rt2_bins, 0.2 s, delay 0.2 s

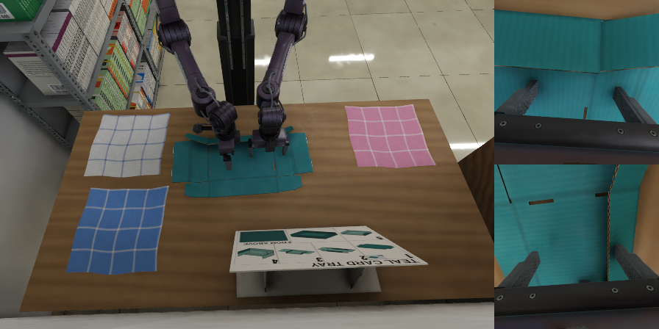R 473 -47 45, 1 0 -100, -100 0 -1, 110. L 465 95 15, 1 0 -100, -1 100 0, 110. Base. Camera 964 12 871, -47 0 -88, 5 100 -2

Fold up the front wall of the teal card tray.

0 123 128 134 128 128 128 0 128 128 128 128 128 128 0 128 128 128
